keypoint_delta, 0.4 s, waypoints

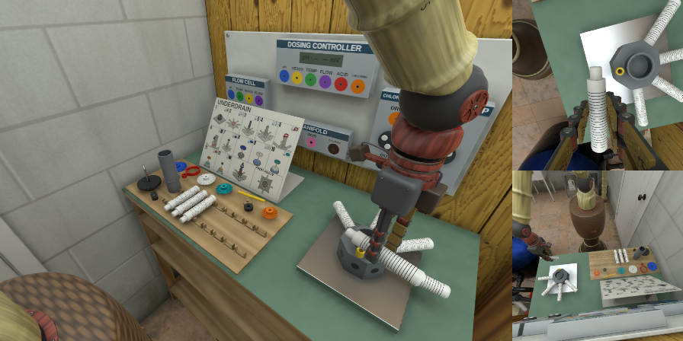R 212 370 287, 0 100 1, 77 -1 63, 26. Base. Camera 571, -2 56 83, 100 3 0

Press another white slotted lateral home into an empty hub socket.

R552589472500501517503501478 B500500500
